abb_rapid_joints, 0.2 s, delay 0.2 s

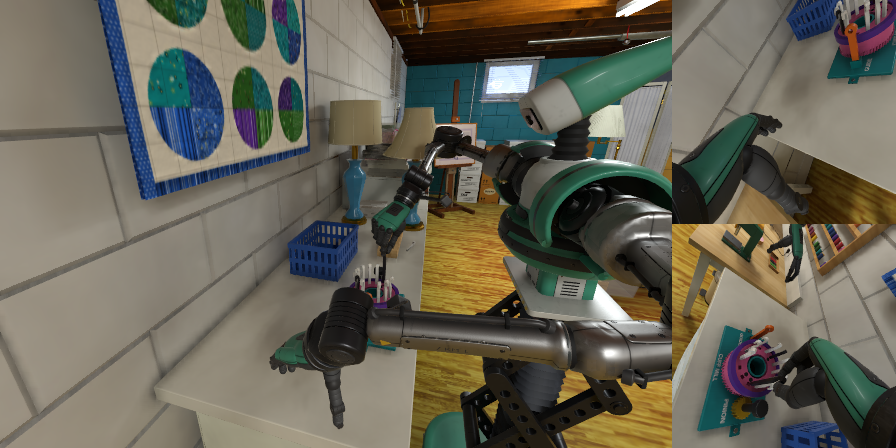R joints 112 39 -109 124 71 -45 29, 398 17 190, 19 -7 -98, 44 90 2, 1, tips 15 35 124, 16 57 125, 7 45 62, -10 43 56, -22 42 51. L joints 30 90 -36 92 116 -54 -48, 445 456 136, 0 1 -100, -77 63 1, 96, tips 15 17 120, 21 -111 122, 4 -112 123, -12 -112 118, -28 -109 99. Torso joints 355. Base. Camera 303 800 548, 28 -90 -34, -96 -29 -1
T_ROB_R: MoveAbsJ [112.4,38.8,-109.4,124.1,71.3,-44.8,28.7], vmax, fine, tool0;
T_ROB_R: g_MoveTo 1.0;
T_ROB_R: Set_thumb [15.3,35.2,124.1];
T_ROB_R: Set_index [15.9,57.2,125.1];
T_ROB_R: Set_middle [6.7,45.3,62.3];
T_ROB_R: Set_ring [-10.2,42.6,55.8];
T_ROB_R: Set_little [-22.0,41.8,51.0];
T_ROB_L: MoveAbsJ [30.0,90.4,-35.9,92.2,116.0,-54.3,-47.6], vmax, fine, tool0;
T_ROB_L: g_MoveTo 96.0;
T_ROB_L: Set_thumb [14.6,17.1,120.4];
T_ROB_L: Set_index [20.8,-110.9,121.9];
T_ROB_L: Set_middle [3.6,-111.5,123.0];
T_ROB_L: Set_ring [-12.5,-112.0,118.5];
T_ROB_L: Set_little [-28.4,-109.0,98.7];
Set_torso [354.9];
Set_base [0.0,0.0,0.0];

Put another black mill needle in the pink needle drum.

T_ROB_R: MoveAbsJ [111.4,38.8,-109.8,124.7,68.3,-44.7,31.5], vmax, fine, tool0;
T_ROB_R: g_MoveTo 0.0;
T_ROB_R: Set_thumb [16.0,45.7,120.5];
T_ROB_R: Set_index [17.9,46.8,121.6];
T_ROB_R: Set_middle [6.7,45.2,62.2];
T_ROB_R: Set_ring [-10.5,42.0,56.0];
T_ROB_R: Set_little [-21.6,41.9,51.2];
T_ROB_L: Set_thumb [14.7,17.4,120.4];
T_ROB_L: Set_middle [4.1,-111.4,122.8];
T_ROB_L: Set_ring [-12.5,-111.8,118.5];
T_ROB_L: Set_little [-28.3,-108.9,98.8];
Set_base [-0.1,0.0,0.0];
